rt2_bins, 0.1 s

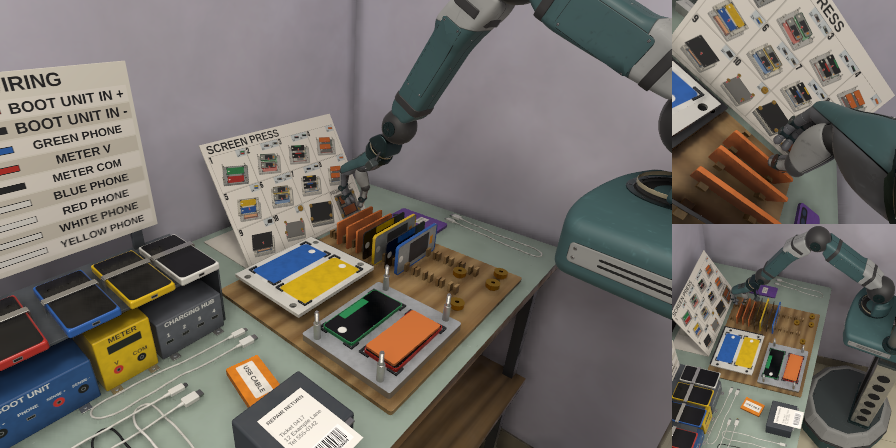R 677 60 109, 1 -5 -100, 99 15 0, 17, tips 15 31 125, 24 63 126, 7 62 125. Base. Camera -70 735 563, 69 -56 -46, -63 -77 1

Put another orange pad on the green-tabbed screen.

0 128 127 118 127 124 128 210 128 128 128 128 128 128 128 128 128 128 128 128
